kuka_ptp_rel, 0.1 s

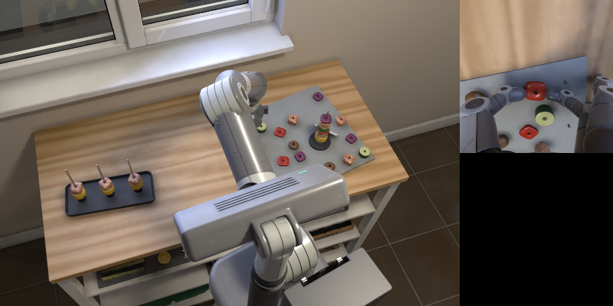R joints -1 55 -32 93 26 51 -46, 608 -223 854, 0 0 -100, 96 -29 0, 33, tips 0 -30 157, 30 110 168, 0 26 160, -30 113 166. Torso joints 816. Base. Camera -228 314 2266, 48 -26 -84, -48 -88 0

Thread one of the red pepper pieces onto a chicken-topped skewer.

PTP_REL {A1 -0.16, A2 -0.46, A3 -0.21, A4 0.10, A5 -0.42, A6 0.42, A7 0.08}
GRIP(17.9)
SET_thumb({thumb_x 0.0, thumb_y 1.4, thumb_z -0.2})
SET_ring({ring_x 0.0, ring_y -1.8, ring_z 0.8})
